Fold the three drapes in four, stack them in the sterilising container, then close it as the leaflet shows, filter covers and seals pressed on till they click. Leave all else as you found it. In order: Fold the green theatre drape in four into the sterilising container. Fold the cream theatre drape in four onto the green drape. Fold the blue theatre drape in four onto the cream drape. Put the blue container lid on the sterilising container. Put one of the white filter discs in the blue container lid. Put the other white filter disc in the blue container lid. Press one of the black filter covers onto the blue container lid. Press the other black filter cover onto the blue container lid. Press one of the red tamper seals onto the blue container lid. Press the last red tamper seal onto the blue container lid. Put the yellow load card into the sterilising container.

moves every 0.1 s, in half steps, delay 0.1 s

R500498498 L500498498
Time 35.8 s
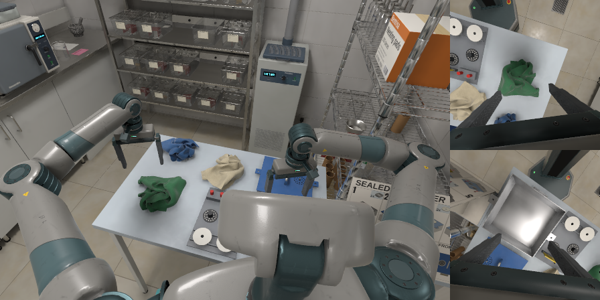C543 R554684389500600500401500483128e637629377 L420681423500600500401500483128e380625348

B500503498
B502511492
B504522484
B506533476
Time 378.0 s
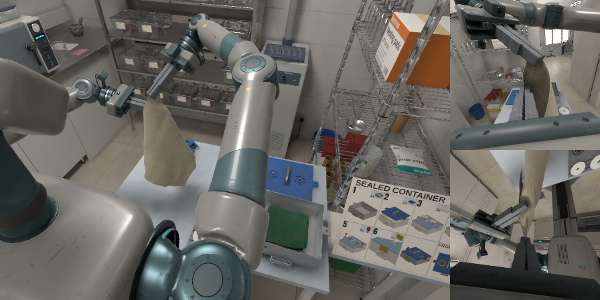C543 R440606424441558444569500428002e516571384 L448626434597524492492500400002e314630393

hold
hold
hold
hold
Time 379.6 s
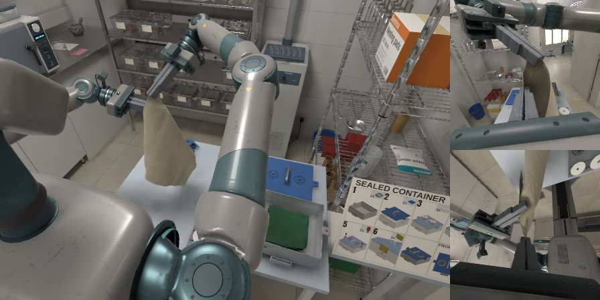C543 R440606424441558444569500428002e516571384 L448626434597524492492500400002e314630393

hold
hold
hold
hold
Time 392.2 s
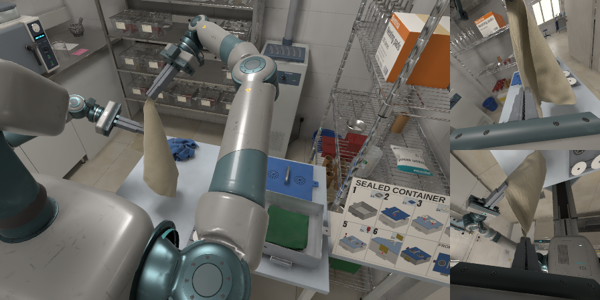C543 R439606424440557444569501428002e516572384 L426655442593536494484526405002e306636383

L492520505
L492520503
L492518503
L492518503
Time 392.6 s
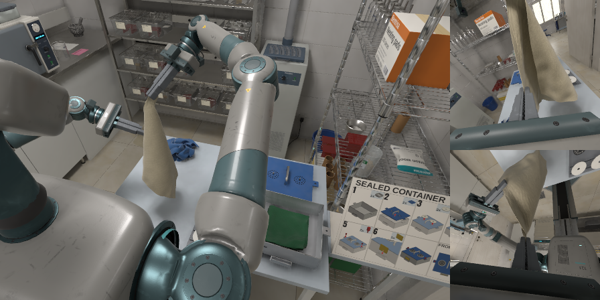C543 R439606424440557444569501428002e516572384 L425658443593536494484526405002e306637383

L492520503
L492520503
L492520505
L494520505
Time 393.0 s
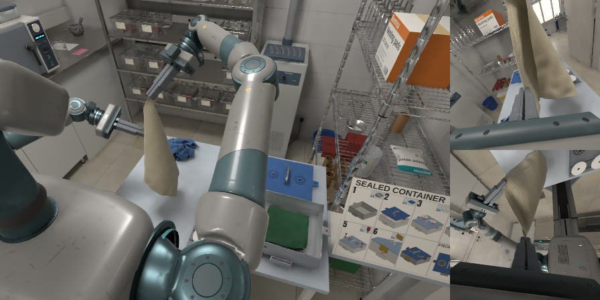C543 R439606424440557444569501428002e516572384 L424660444593536494484526405002e307638382

L494520503
L494520503
L492520503
L492520503
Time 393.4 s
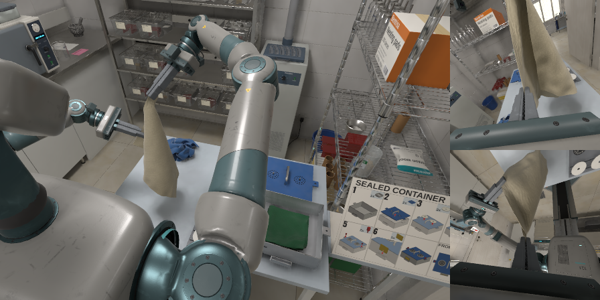C543 R439606424440557444569501428002e516572384 L423662445593536494484526405002e307639382

L492520503
L492520503
L494518503
L494518503
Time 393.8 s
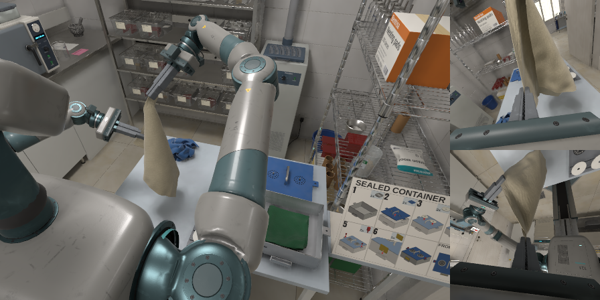C543 R439606424440557444569501428002e516572384 L422664445593536494484526405002e307640382

L494518503
L492520505
L492520505
L492520503
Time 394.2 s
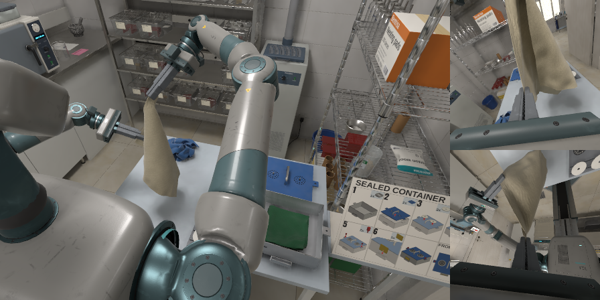C543 R439606424440557444569501428002e516572384 L422666446593536494484526405002e308641382

L492520503
L492520503498498504500
L492520503
L492520503
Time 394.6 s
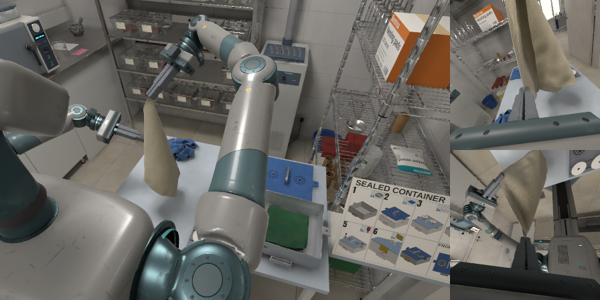C543 R439606424440557444569501428002e516572384 L421669447593537494484526405002e308642381

hold
hold
L496508500
hold
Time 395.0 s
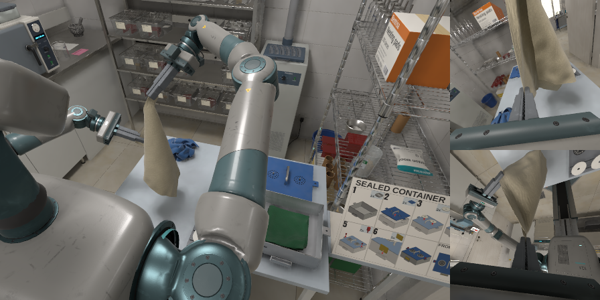C543 R439606424440557444569501428002e516572384 L420671447593537495484525404002e308642381

L498506498
hold
L498506498
L496510500
L494514503
L494518503
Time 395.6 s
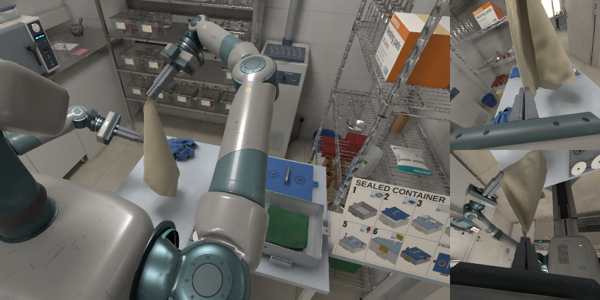C543 R439606424440557444569501428002e516572384 L420671448593537494484525404002e308642381

L492520503
L492520503502500500500
L492520503
L494518503
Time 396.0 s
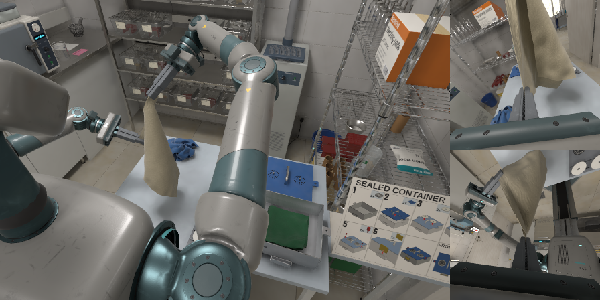C543 R439606424440557444569501428002e516572384 L419673448593537495484525405002e309643381

L494518503
hold
L496512500
Le505496506
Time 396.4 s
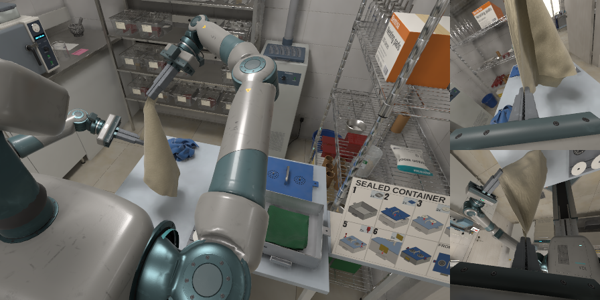C543 R439606424440557444569501428002e516572384 L418675449593536494484526405002e309644381

hold
hold
hold
hold
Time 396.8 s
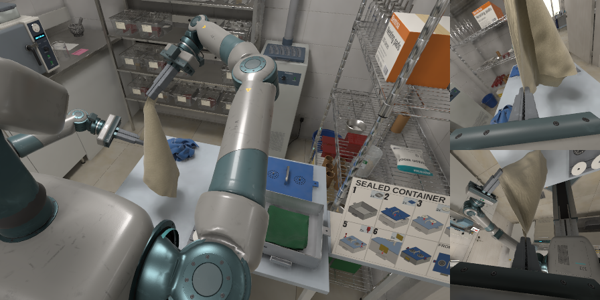C543 R439606424440558444569501428002e516571384 L418675449593536494484526405002e309643381

L496506498498500502504
hold
L498506498
hold
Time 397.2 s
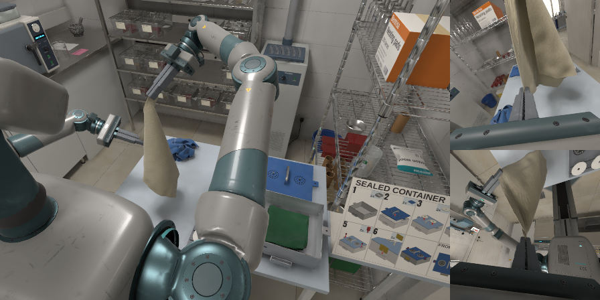C543 R439606424440558444569501428002e516571384 L418675449593536494484526405002e309643381

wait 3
R507492485504498498500 L504498502507506507500
R508494475509494493500 L513492505511512513500
R509494467513492491500 L521484506516518517500
R508496463515490490500 L523480508516522519500
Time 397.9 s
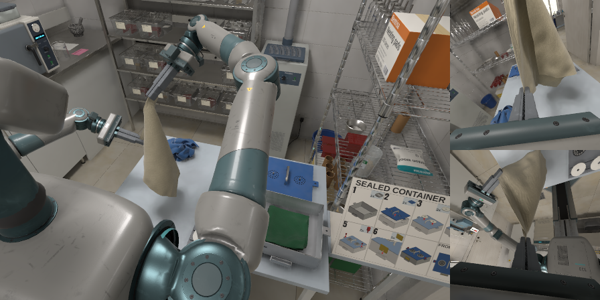C543 R439607423442559444570501428002e518570384 L419675449592538492481527406002e310643383

R506498463515490490500 L525478508518522518500
R506500463515490490500 L525476508518524518500
R504500463515490490500 L525476508518522518500
R505502465515490490500 L527474507518524518500
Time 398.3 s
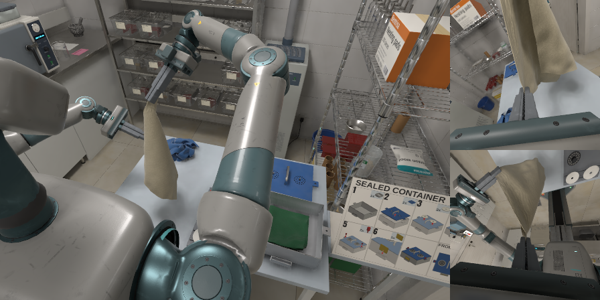C543 R440607418448566447573503432002e521565381 L423671451587548485467533412002e316639390

R505502465515490490500 L527474507518522516500
R507502465515490490500 L527472507518524516500
R505504465515490492500 L529470509518524516500
R505502465515492492500 L529466509518524516500
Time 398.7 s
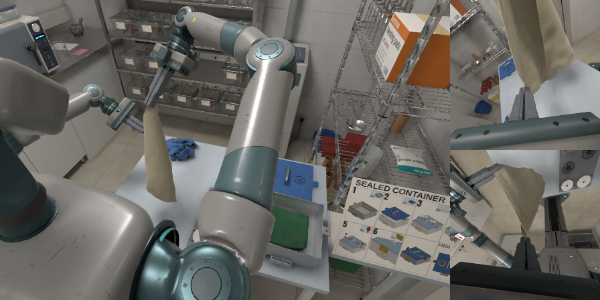C543 R441607413454573450577505436002e524560379 L427668452580557480453537420002e322635397

R505504465515492492500 L531464509518524518500
R507502465515492490500 L533462511518522516500
R505502465515490490500e500468484 L533462511518522516500
R505502465515490490500 L533462511518524516500
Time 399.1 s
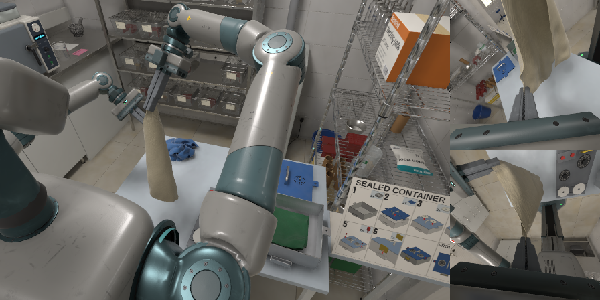C543 R441608408460579454580506440002e527555376 L431663455571566476440539431002e331629404

R505502465515490490500 L531462513518524516500
R505504465513490491500 L531462513518524518500
R505502465513490491500 L531462513518522516500
R505504467515490492500 L531460511518522516500
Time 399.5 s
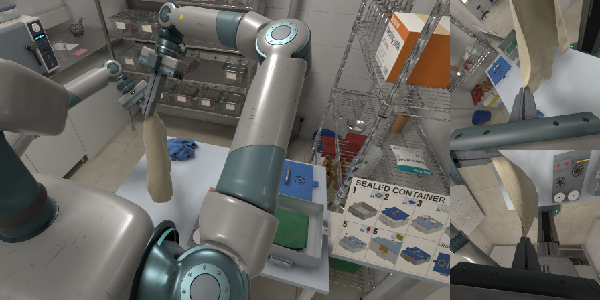C543 R442609404466584459583507445002e527549373 L435658457563573474429540441002e340623411

R505502465515490492500 L531458505518522516500
R505502465515490492500 L532452499518524516500
R505502465515490490500 L533448493518524516500
R505502465515490490500 L533446491518524516500
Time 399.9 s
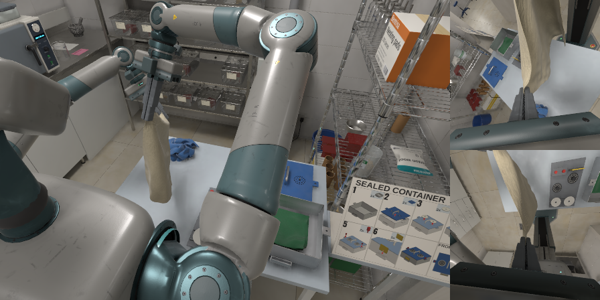C543 R442610399472589464587507450002e528545370 L441651459551582474418537456002e349616416

R505504465515490490500 L533446491518524516500
R505502465515490490500 L533448491518524516500
R505502467515492490500 L533448491518524518500e562440514
R505502467515492492500 L533446491518522516500
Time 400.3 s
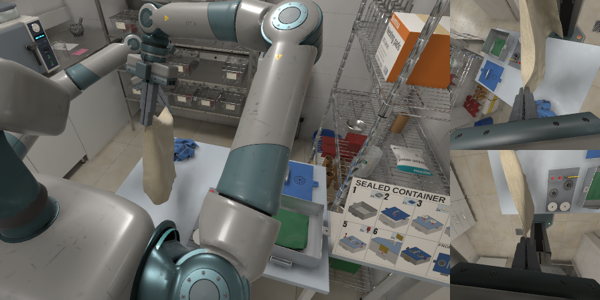C543 R443610394478593470589506455002e528540367 L445644458542587475411534469002e358608419

R505502467515490492500 L533444491518522516500
R505502465515490492500 L533446491518524516500
R505502465515490490500 L531450487518524516500
R505504465515490490500 L528452481518524516500
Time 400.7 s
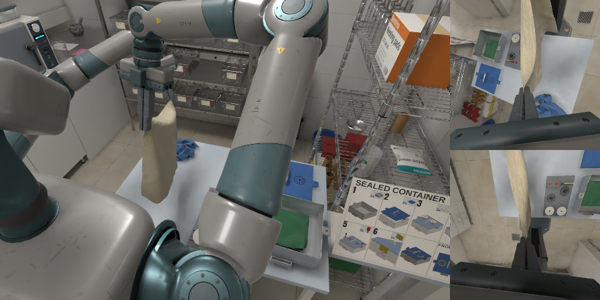C543 R443611389485596478592506461002e528535363 L451635457529593480405527486002e367598421

R505504467515490490500 L526452477518524516500e546438500
R503502468513490491500 L524452476518524516500e544430498
R503502468515490490500 L524454474518522516500e542430496
R503502466515492490500 L524454474518522516500e539434492
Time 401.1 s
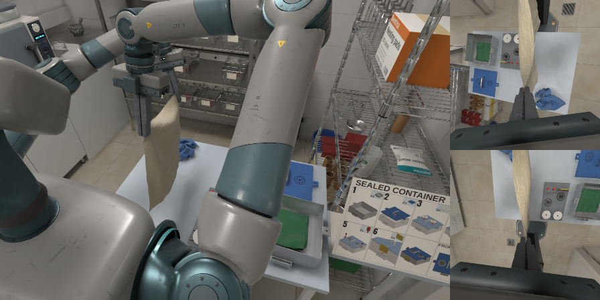C543 R444612384491599486594504466002e526530360 L455627454518597486402519501002e374589421

R505502465515492490500 L524454474518522516500e543426490
R505502465515490492500 L524454476518524516500e543422486
R503502468513490493500 L526454475518524516500e542420482
R503502470513490493500 L524456478515522515500e545434484
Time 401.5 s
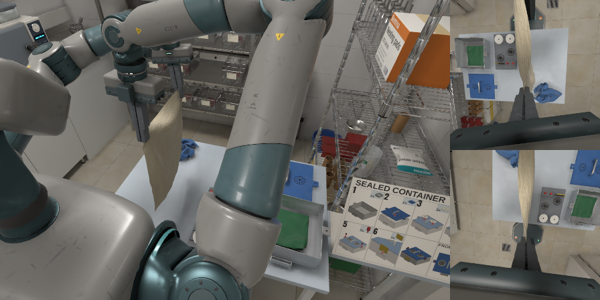C543 R444612380496600493595502470002e524525356 L459621451509599493401510512002e380577419

R502500478509494493500 L518466482511516511500
hold
hold
hold
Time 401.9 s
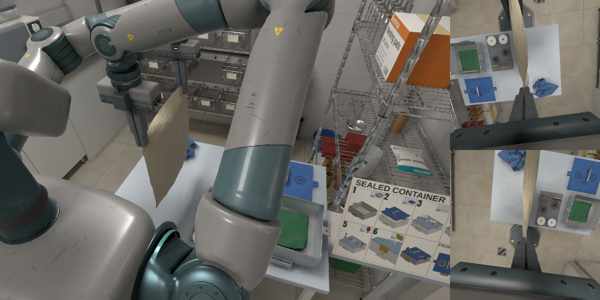C543 R445613376500600500597500475002e522521353 L462615448501600500403501524002e385568417

hold
hold
hold
R499498494
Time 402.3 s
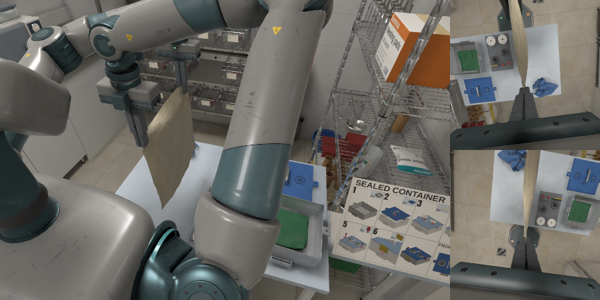C543 R445613376500600499597499475002e522521353 L462615448501600501403501525002e385568417

R497498494 L499498494
R497498494 L497498494
hold
hold
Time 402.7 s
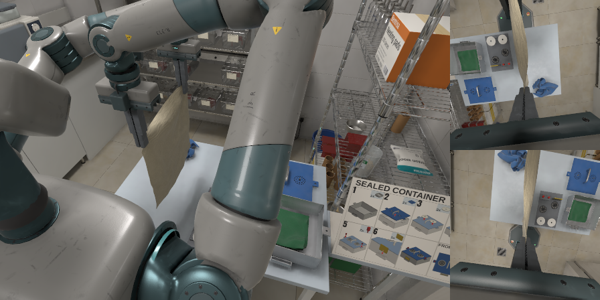C543 R444613375500600500597499475002e522521353 L462615448501600501403501525002e385568417

hold
hold
R500500496 L502500496
R500510498e500512500 L502510498e506514499
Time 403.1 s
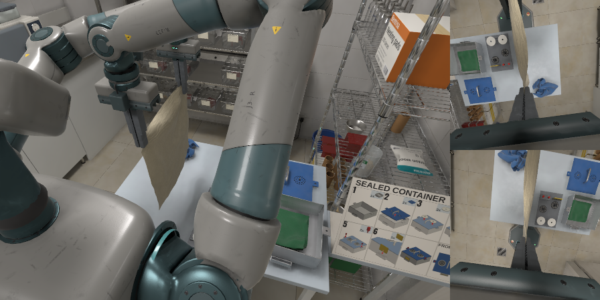C543 R444613375500600499597499475002e522521353 L462615448501600501403501525002e385568417

R500526498e500528500 L500526498e506530499
R500546498e500546502 L500546498e506548501
R500562498e501558506 L500562498e504562502
R500566498e501564508 L500564498e504566502
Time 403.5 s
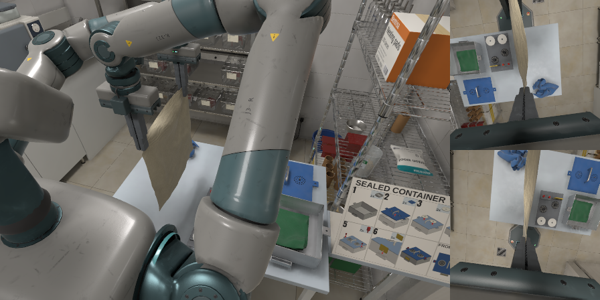C543 R444616375500600500597500475002e522524352 L462618448501600501403501525002e385572417

R500564498e503564506 L500564496e504564502
R500558496e502564504 L500558496e504562502
R500558496e504564504 L500558496e506562501
R502556496e504564504 L502554496e506562499
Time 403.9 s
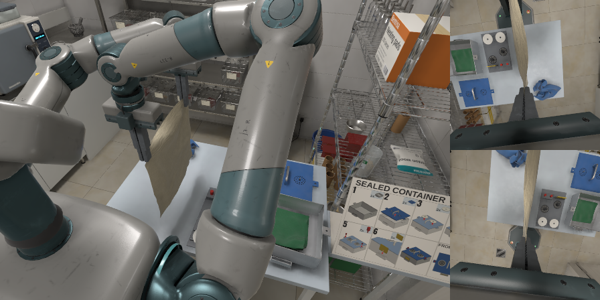C543 R444627375500600499597499475002e521533353 L462629448501600501403501525002e384581417

R502554498e504562504 L502554496e506560499
R502544498e504558500 L502544496e508554499
R500528498e504544500 L500530498e508538497
Le508522499
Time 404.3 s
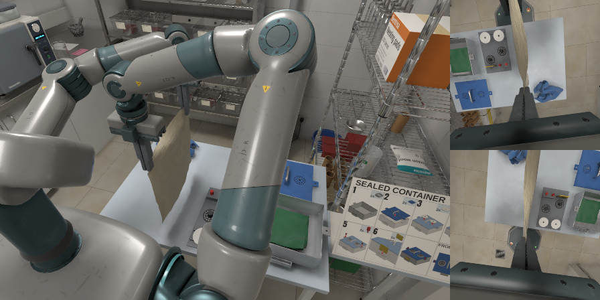C543 R444636375500600499597499475002e522543353 L462638448501600501403501525002e385591417

R500504496
L500498496
hold
hold
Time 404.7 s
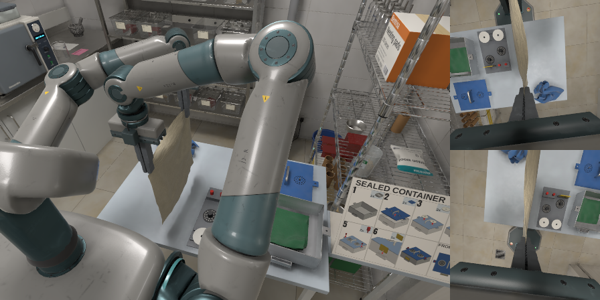C543 R444637375500600500597500475002e522545352 L462640448501600501403501525002e385593417

hold
hold
hold
hold
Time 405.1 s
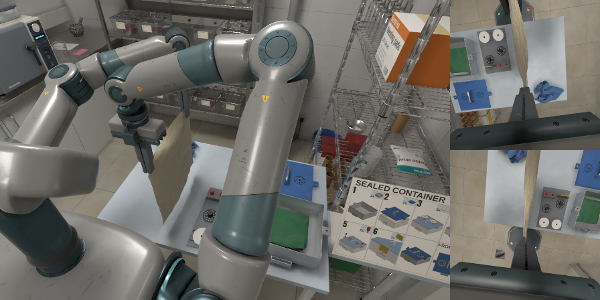C543 R444638375500600499597499475002e522545352 L462640448501600501403501525002e385593417

hold
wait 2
R496514498502500504500 L498512498502500504500
R492530499503498506500 L494526501503500508500
R490544499503498510500 L492538503503502510500
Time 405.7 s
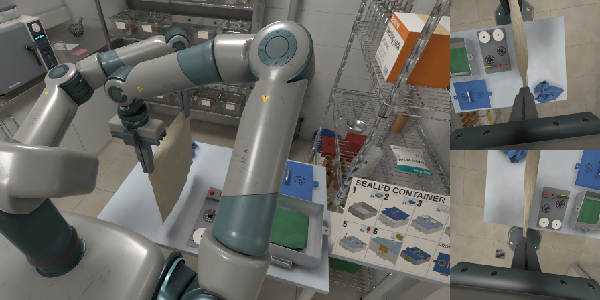C543 R444638375500600500597500475002e522545352 L462640448501600501403501525002e385593417

R488550501503498512500 L492542503501502512500
R488550501503500512500 L492542503501502512500
R486550499503500512500 L490542503501500512500
R480544500503500510500 L482540504503500512500
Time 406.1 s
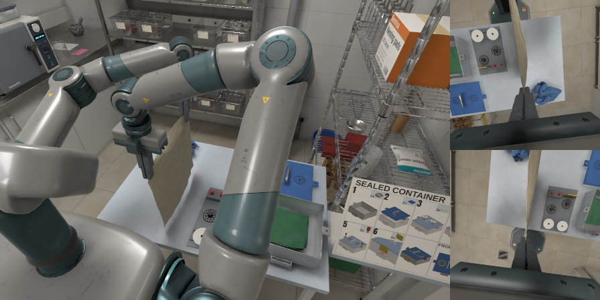C543 R442646376495600501597505475002e523549355 L461646449495600502403495525002e386596418

R472540503505500510500 L474538505503500510500e500504502
R466538505503500510500 L466536505503500510500e490492499
R464536505503500512500 L463534508503500510500e488492499
R463536508503500512500 L463532508503500510500
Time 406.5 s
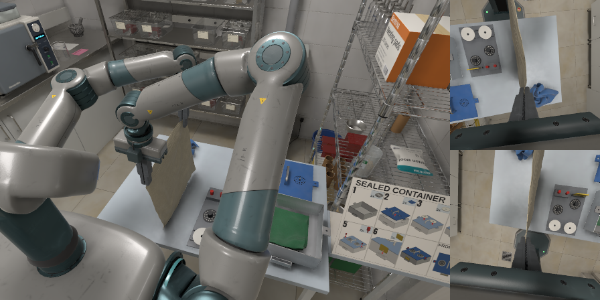C543 R439653377489599503596511475002e522551358 L458653450489599503404488525002e386597418

R463534508503500512500 L463532508503500510500
R459530508503500512500 L461530508503500510500
R453526511503500512500 L453528509503500512500
R449524511503500512500 L449524511503500512500
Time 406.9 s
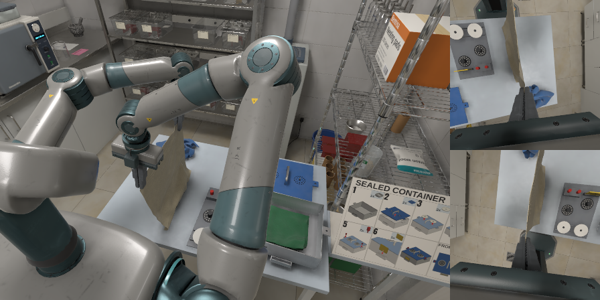C543 R433658378484599504596516475002e519554362 L452658451484599504405484525002e383597418

R447522511505498512500 L447522509503500512500
R447522511503500512500 L447520511503500512500
R447522511505500510500 L447520511503500512500
R447522511503500512500 L447520511503500512500
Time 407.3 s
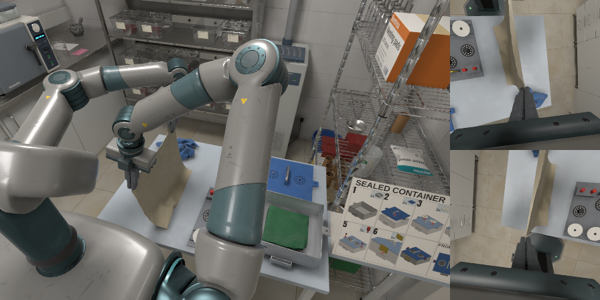C543 R425662380478597506594522476002e514557366 L444662453478597506406478525002e379599419

R447522511503500512500 L447522511503500512500e478506500
R451522509503500512500 L449524511503500510500
R455524508503500510500 L453526509503500510500
R457526508503500510500 L457526508503500510500
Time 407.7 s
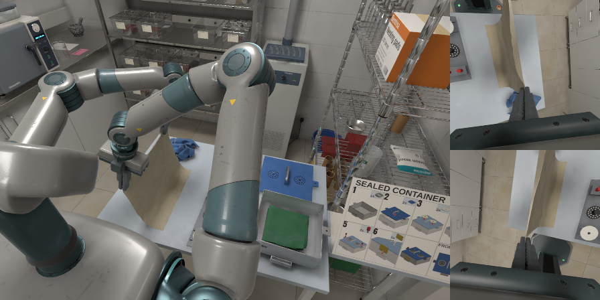C543 R416666383472596507593529476002e508560369 L435666456472596507407471524002e375600419

R457528508503500510500 L459526508503500510500
R457528508503500510500 L459526508503500510500
R459528508503500510500 L459526508503500508500
R459526508503500510500 L459526508503500508500
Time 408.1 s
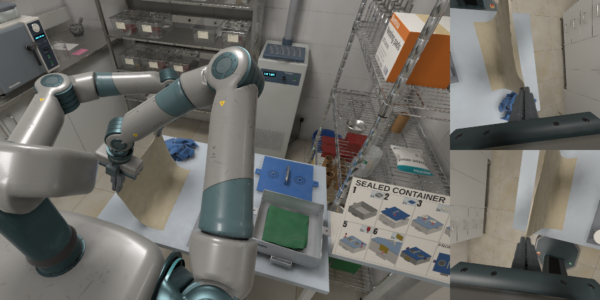C543 R409671384467594508591534476002e503563372 L428671458467594509409466524002e371602419

R459526508503500510500e467520513 L459526508503500508500
R459526508503500508500 L459526508503500510500
R459528508503500508500 L459528508503500510500
R460530506503500510500 L461530508503500510500
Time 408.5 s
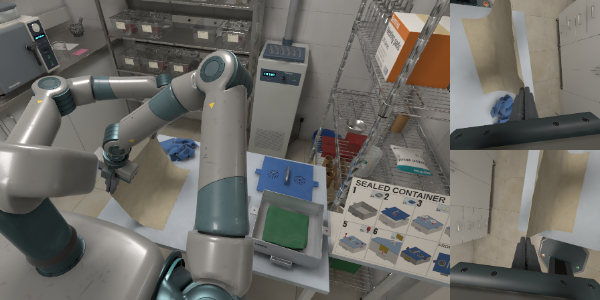C543 R402676386463592510590538477002e497566374 L421676459463593510410462523002e368604419

R463532508503500510500 L461532508501500508500e490514501
R463532508503500510500 L463532508503500508500
R463532508503500508500 L463532508503500508500
R462534506503500508500 L462532506503500508500
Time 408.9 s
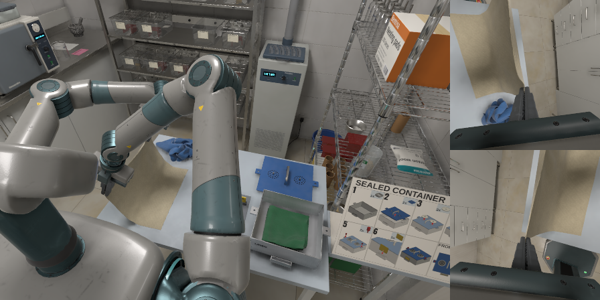C543 R396680388459591510588542477002e491569375 L415680461460591510412458523002e365607419

R463534508503500508500e478546522 L463532508503500508500
R462534506503500508500e491564531 L463534508503500508500
R463534508503500508500e504580538 L463534508503500508500
R463534508503500508500e506586538 L463534508503500508500
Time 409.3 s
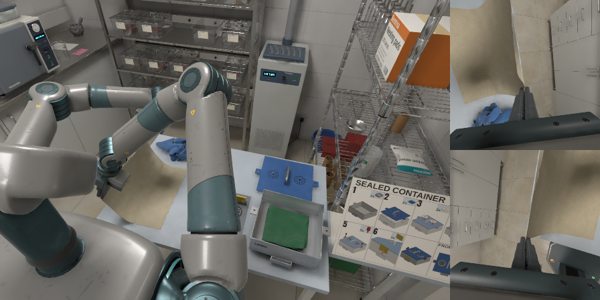C543 R389686389456589511586546478002e487575378 L408686463455589512414454522002e363609419

R467532507503500508500e503578532 L465532507501500508500
R474522505e498554520 L474522503
Re499530510
hold
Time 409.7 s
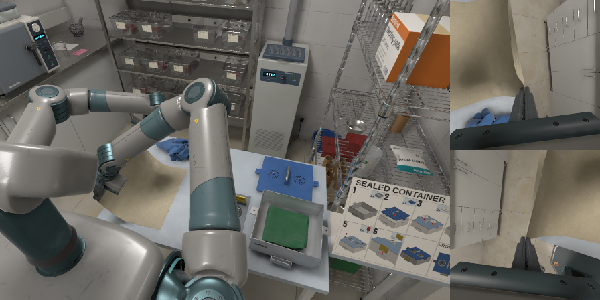C543 R383692391452587512584549479002e487587383 L402692464452587512416450522002e361612419

R500500496
hold
hold
hold
hold
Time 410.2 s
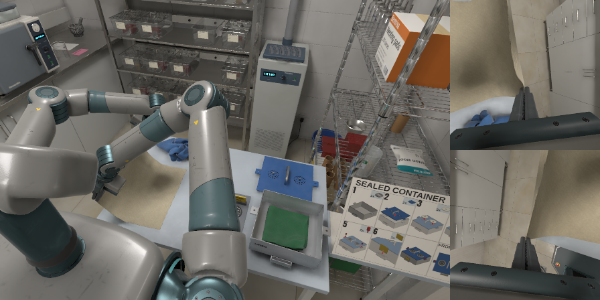C543 R382692391452587513584550479002e486588384 L402693464452587512416450522002e360612419

R504500500 L502498500
hold
hold
hold
hold
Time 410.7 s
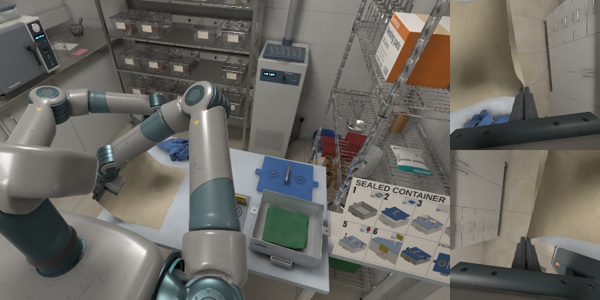C543 R383693391452587513584550479002e487588384 L402693465452587512416450522002e361612419

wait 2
R516504494500500502500 L514504495502500502500
R529512491500500504500 L527512493
R543520490e541518508 L539520492502500504500
R549522489501500506500e549524509 L543522492
